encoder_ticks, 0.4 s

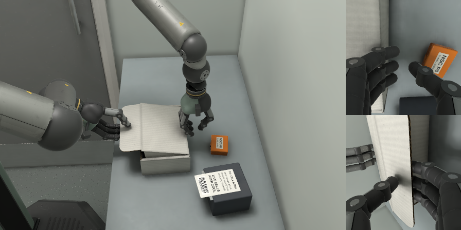R joints 54 -4 -123 93 -32 -92 -30, 396 108 107, 81 10 -58, -58 -7 -81, 13, tips 0 -16 145, 23 15 147, 0 15 146, -23 15 146. L joints 78 9 -122 51 -55 9 -33, 625 139 86, 2 1 -100, 99 13 2, 13, tips 0 17 145, 23 -14 146, 0 -14 147, -23 -15 147. Torso joints 900. Base. Camera 606 -665 932, -5 71 -70, 100 5 -2
2664,2005,653,3109,1687,999,1709,13,0,-16,145,23,15,147,0,15,146,-23,15,146,2937,2148,658,2629,1421,2153,1669,13,0,17,145,23,-14,146,0,-14,147,-23,-15,147,900,0,0,2048

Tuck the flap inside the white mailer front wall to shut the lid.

2634,2040,698,3154,1668,996,1677,13,0,-16,144,23,14,147,0,15,146,-23,14,146,2935,2147,657,2626,1422,2153,1669,13,0,17,145,23,-15,146,0,-14,147,-23,-15,147,900,0,0,2048
